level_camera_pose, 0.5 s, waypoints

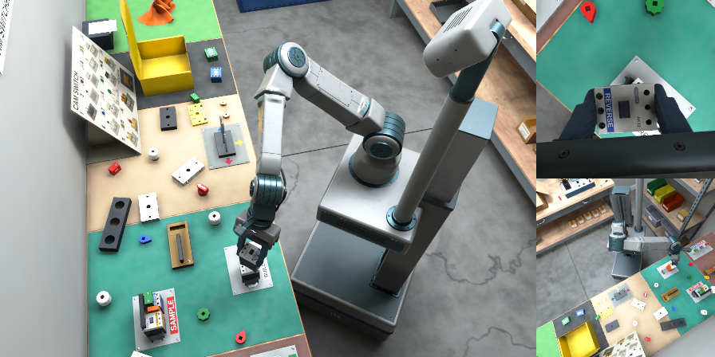R -45 1100 516, -20 92 -35, -86 0 50, 52. Base. Camera 1263, 0 82 57, 100 0 0
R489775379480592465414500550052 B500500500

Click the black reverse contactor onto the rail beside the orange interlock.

R484775395504592460400500490042
